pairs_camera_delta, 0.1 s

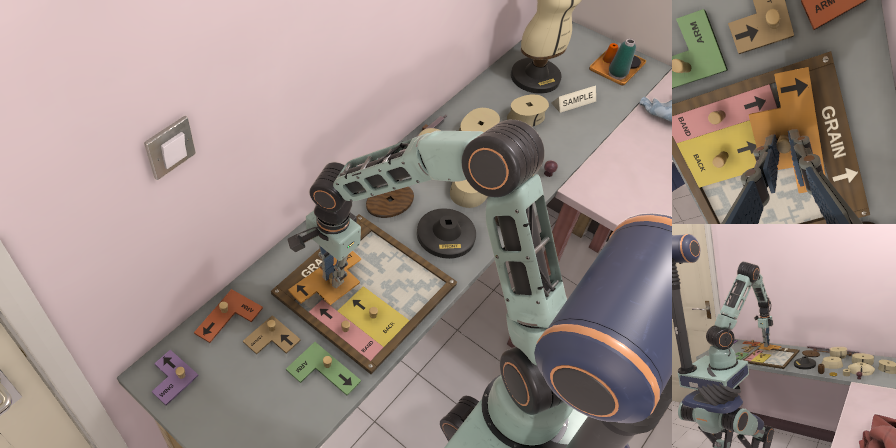R -6 107 1462, 0 62 79, -71 -55 43, 16. Base. Camera 1284, 0 -62 -78

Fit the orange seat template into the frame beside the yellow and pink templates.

position x=+8 y=+4 z=+18 rotation rx=+0.4 ry=-3.4 rz=-4.4 grip=-16 | base forward=+0 left=+0 turn_left=+0.0
